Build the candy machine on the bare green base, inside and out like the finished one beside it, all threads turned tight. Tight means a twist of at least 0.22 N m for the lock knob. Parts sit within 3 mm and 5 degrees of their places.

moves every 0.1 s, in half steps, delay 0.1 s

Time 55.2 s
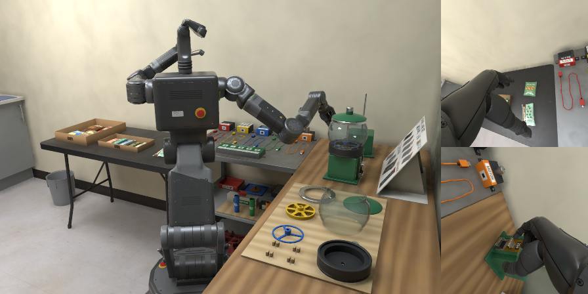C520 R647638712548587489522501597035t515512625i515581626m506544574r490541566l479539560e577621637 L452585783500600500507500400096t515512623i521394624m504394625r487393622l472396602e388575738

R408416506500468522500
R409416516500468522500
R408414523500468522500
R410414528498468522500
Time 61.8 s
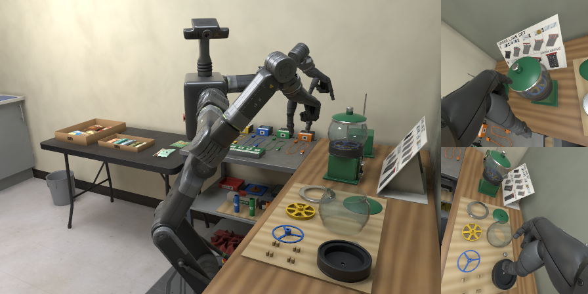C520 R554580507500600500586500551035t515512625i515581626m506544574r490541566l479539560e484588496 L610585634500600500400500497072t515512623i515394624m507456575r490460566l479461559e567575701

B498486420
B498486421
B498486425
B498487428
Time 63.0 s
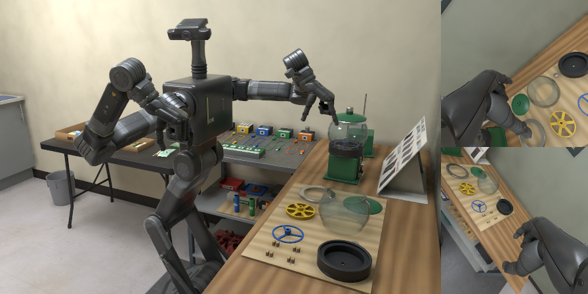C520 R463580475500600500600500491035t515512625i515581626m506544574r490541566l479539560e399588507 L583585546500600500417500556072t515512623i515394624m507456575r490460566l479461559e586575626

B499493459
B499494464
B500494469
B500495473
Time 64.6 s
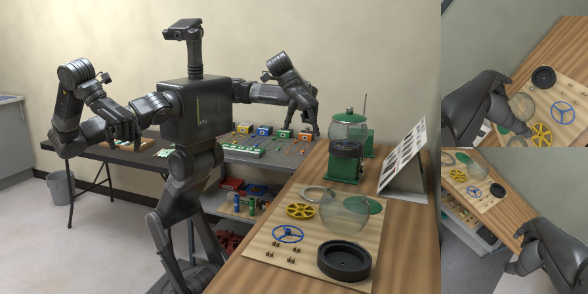C520 R431580478500600500596500471035t515512625i515581626m506544574r490541566l479539560e375588522 L563585523500600500430500571072t515512623i515395624m507456575r490460566l479461559e582575600

L510540479496498496500t500488501i500511501e507488511
L511554469493498495500t500487500i500513500e505488508
L514576459493498493500t500490500i500511500e502502502
L518588452491498493500t500489500i500512500e495520492
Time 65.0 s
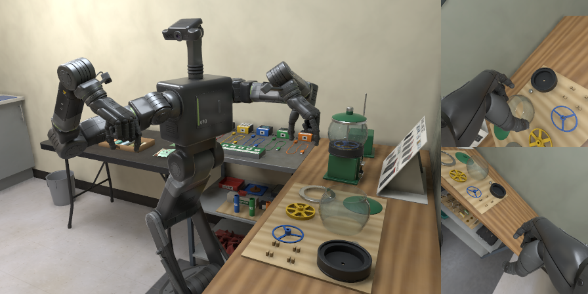C520 R431580478500600500596500471035t515512625i515581626m506544574r490541566l479539560e375588522 L564594518503600498429504571049t515497625i516410625m507456575r490460566l479461559e583573602

L517592448491500493500t500487500i500512500
L519596448491498493500m500500499r500500499
L517592448491498491500t500501500i500501500r500500499
L517596448491498491500t500499500i500501500r500500499
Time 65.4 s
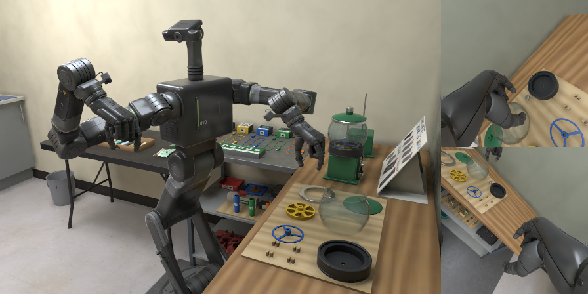C520 R431580478500600500596500471035t515512625i515581626m506544574r490541566l479539560e375588521 L568612507508599492429511569030t515484625i516423625m507456574r490460566l479461559e582579599

L517594448491500491500t500493499i500509499
L517596448489498491500t501476495i502525494m500500497r500500498l500499498e468546475
L515594450489498491500t500499500i500499500m500500501r500500501l500500501
L515596450491498491500r500500501l500500501
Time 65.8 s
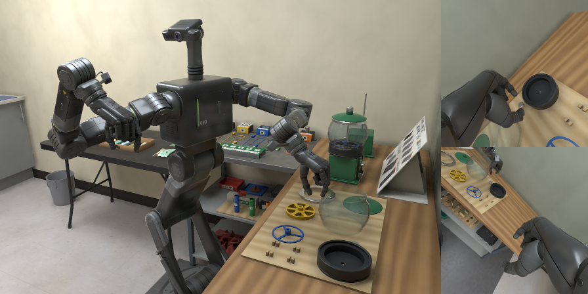C520 R431580478500600500596500471035t515512625i515581626m506544574r490541566l479539560e375588522 L571631496514598487429519568010t516472622i516438623m507456572r490460565l479461558e577589595

L516600454491498493500
L514598459491498493500
L511586469
L506570481496500496500
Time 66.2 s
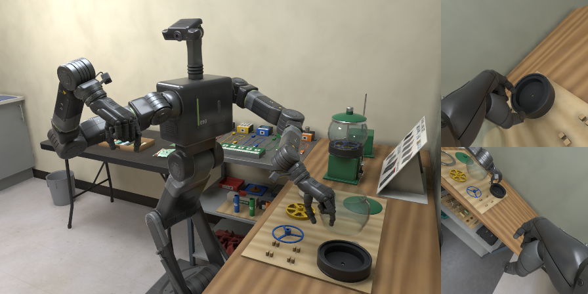C520 R431580478500600500596500471035t515512625i515581626m506544574r490541566l479539560e375588522 L574651487519597483429526566028t515482624i516424625m507456575r490460566l479461560e567599590

L503552492
L502538500498500498500
L500522502
L500512502
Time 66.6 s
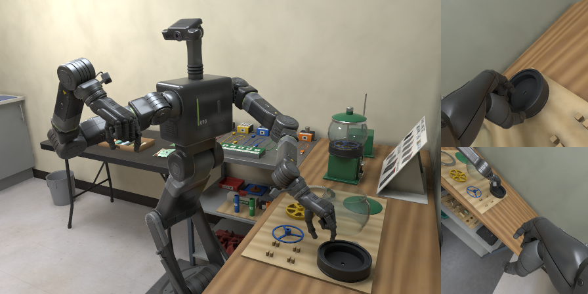C520 R431580478500600500596500471035t515512625i515581626m506544574r490541566l479539560e375588522 L575661485520596481430527566028t515483624i515424625m507456575r490460566l479461560e561605588

hold
hold
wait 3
L502496504
L503496506
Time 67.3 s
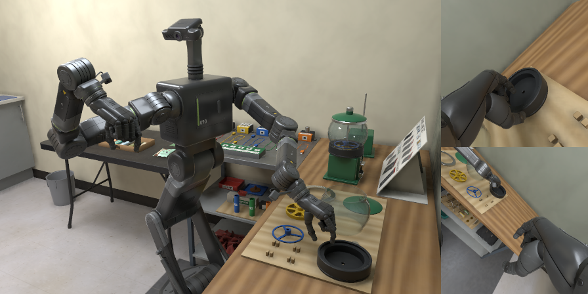C520 R431580478500600500596500471035t515512625i515581626m506544574r490541566l479539560e375588522 L575662484520596481430528566028t515483624i515424625m507456575r490460566l479461560e560606587

hold
hold
hold
L500522502
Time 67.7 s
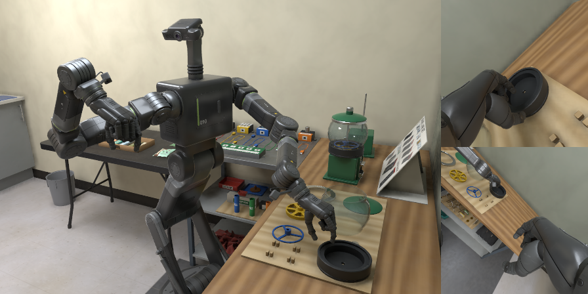C520 R431580478500600500596500471035t515512625i515581626m506544574r490541566l479539560e375588522 L575662485520596481430528566028t515483624i515424625m507456575r490460566l479461560e561606588

L500544502
L500548502
L500530502
L500516502
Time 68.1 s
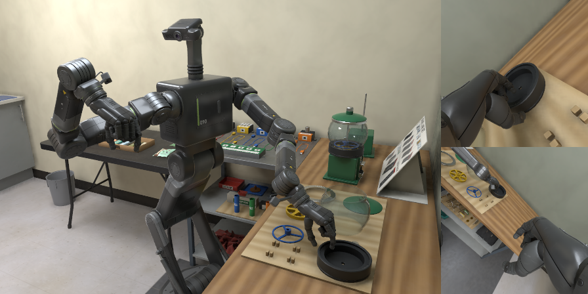C520 R431580478500600500596500471035t515512625i515581626m506544574r490541566l479539560e375588522 L575668485520596481430527566028t515483624i515424625m507456575r490460566l479461560e558609587

L500510502
L500506502
hold
L500500502
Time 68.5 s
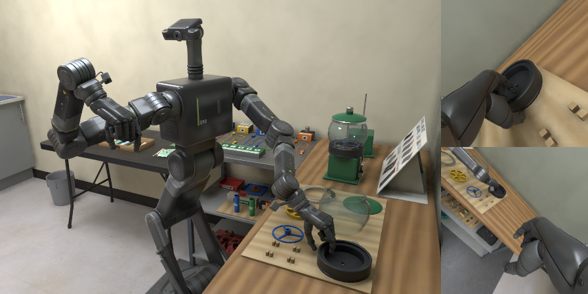C520 R431580478500600500596500471035t515512625i515581626m506544574r490541566l479539560e375588522 L575671485520596481430527566028t515483624i515424625m507456575r490460566l479461560e556610587

hold
hold
hold
Lt500495500i500502500
L500498504t500493500i500504500
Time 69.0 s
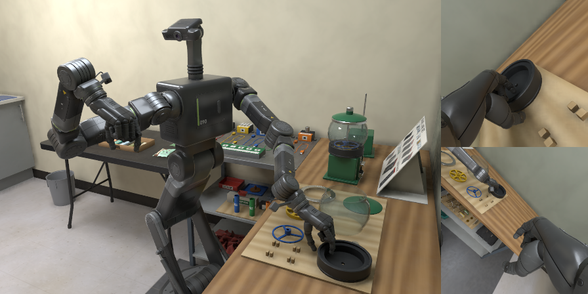C520 R431580478500600500596500471035t515512625i515581626m506544574r490541566l479539560e375588522 L575672485520596481430527566028t515483624i515424625m507456575r490460566l479461560e556610587

Li500504500
Lt500495500i500504500
Lt500496500i500504500
Lt500496500i500504500
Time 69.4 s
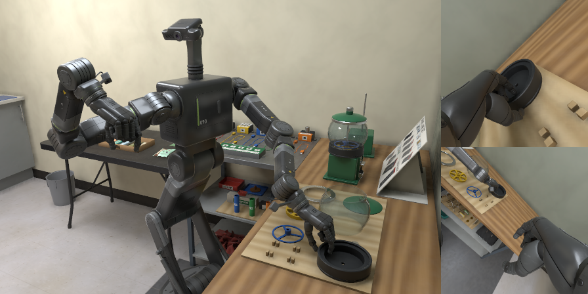C520 R431580478500600500596500471035t515512625i515581626m506544574r490541566l479539560e375588522 L575672485520596481430528566018t515475625i516429625m507456575r490460566l479461560e556610587

Lt500496500i500504500
Lt500495500i500504500
Lt500495500i500504500
Lt500496500i500504500
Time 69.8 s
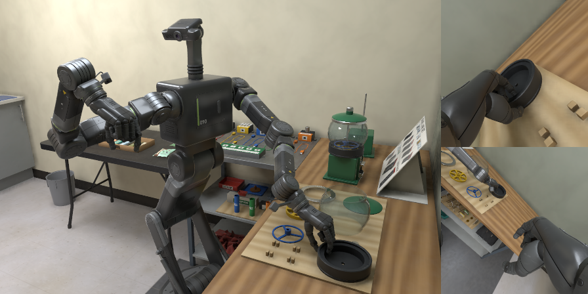C520 R431580478500600500596500471035t515512625i515581626m506544574r490541566l479539560e375588522 L575672485520596481430527566011t515470625i516433625m507456575r490460566l479461560e556610587

Lt499500500i500504500
Li500502500
Lt501484495i502514496m500500498r500500499l500500499
Lt504468486i505528487m500500497r500500497l501500497
Lt506458478i507538479m500500497
Lm500500497r500500497l501499497
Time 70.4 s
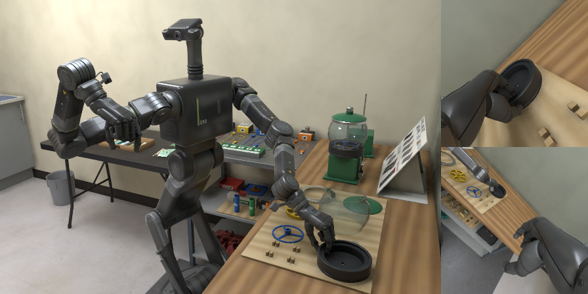C520 R431580478500600500596500471035t515512625i515581626m506544574r490541566l479539560e375588522 L575672485520596481430527566005t515467624i515437625m507456573r490460565l479461559e556610587

Lm500500497r500500497l501500497
Li508538479m500500497r500500497
Lm500500497r500500497l500500498
hold
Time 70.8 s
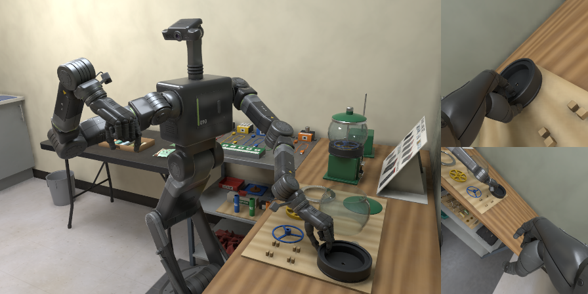C520 R431580478500600500596500471035t515512625i515581626m506544574r490541566l479539560e375588522 L575672485520596481430527566004t515466624i516437625m507456569r490460561l479461555e556610587

L500492504m500500497r500499497l500499498
L500486504
L502476504m500500497r500499498l500499498
L502466502
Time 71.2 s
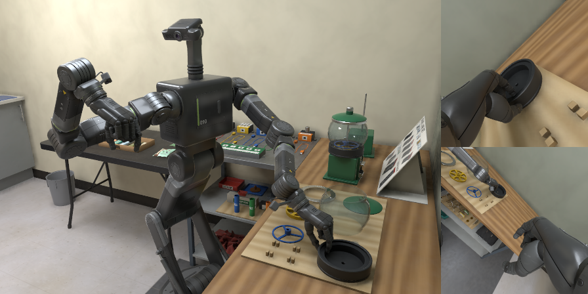C520 R431580478500600500596500471035t515512625i515581626m506544574r490541566l479539560e375588522 L575671485520596481430527566004t515465624i515437625m507456566r490459558l479460552e557610587

L502450504i508538478m500499498r499499499l500499499
L503432506498498498500e528468503
L505410512
L512392519500496498500m500500499r500499499
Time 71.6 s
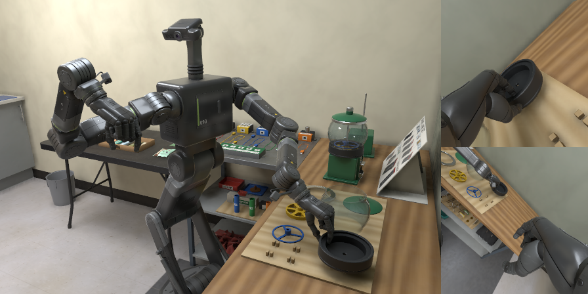C520 R431580478500600500596500471035t515512625i515581626m506544574r490541566l479539560e375588522 L575661485520596481429528565005t515465624i516437625m507455564r490458557l478459551e561606588

L519382530500494500500
L526382540500492500500e550448523
L535388551498488498500e551450529
L540394561498486498500e552450537
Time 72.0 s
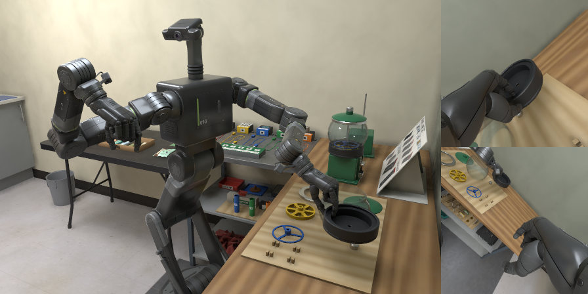C520 R431580478500600500596500471035t515512625i515581626m506544574r490541566l479539560e375588522 L579639491521596482427527562004t515465624i516437625m507455563r490458556l478459551e571597592

L547404570498484498500
L553412577500484500500
L558424583500482500500
L560432587500480498500
